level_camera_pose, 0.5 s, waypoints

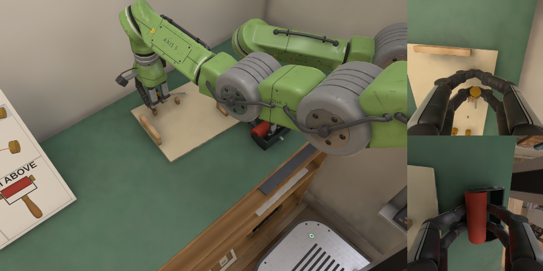R 184 687 559, 25 93 -27, 60 -37 -71, 31, tips 18 -21 145, 18 26 147, -18 27 147, -18 -21 145. L -131 656 618, 1 100 0, -63 0 78, 0, tips 18 5 145, 18 -5 145, -18 -4 145, -18 6 144. Base. Camera 712, 1 80 60, 100 -1 0
R546672390525593473560463429031t500500500i500500500m500500500r500500500 L467664404501600500437500578000t500500500i500500500m500500500r500500500 B500500500

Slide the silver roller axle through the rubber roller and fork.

R546672390525593473560463429016t500518493i499472490m499470488r499528487 L466668404500600500435500576000t500501500i500500499m500500499r500500499
